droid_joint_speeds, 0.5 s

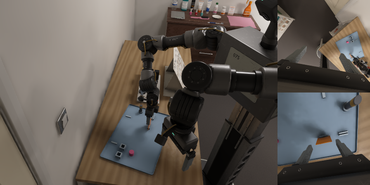R joints 65 48 -114 106 -52 -27 9, 367 -334 875, 0 0 -100, -73 -68 0, 78. L joints 126 9 -127 72 -74 43 147, 608 177 1338, 0 0 -100, 0 -100 0, 110. Torso joints 937. Base. Camera 929 482 1952, -37 -65 -66, -89 46 5

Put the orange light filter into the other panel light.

[-0.11, -0.05, 0.00, -0.15, 0.12, 0.00, -0.11, 0.29, 0.00, 0.00, 0.00, 0.00, 0.00, 0.00, 0.00, 0.00, 0.000, 0.000, 0.000, 0.000]
